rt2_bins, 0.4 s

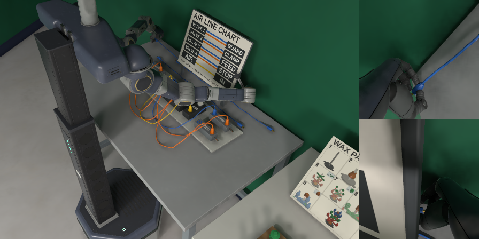R 684 -202 885, -2 65 -76, 100 3 0, 2, tips 15 35 124, 17 58 126, 7 44 66, -10 40 59, -21 40 53. L 656 517 871, -1 35 -94, -100 -4 0, 2, tips 18 -34 106, 19 -59 107, 7 -43 68, -10 -40 60, -21 -40 54. Base. Camera -377 -1048 1980, 45 56 -70, 79 -61 1

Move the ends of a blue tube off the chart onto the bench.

0 128 128 161 128 128 128 253 129 123 130 127 134 130 128 128 128 128 129 129 128 128 128 128 128 161 128 128 128 253 128 130 129 127 126 129 128 127 127 128 127 128 128 127 127 128 128 128
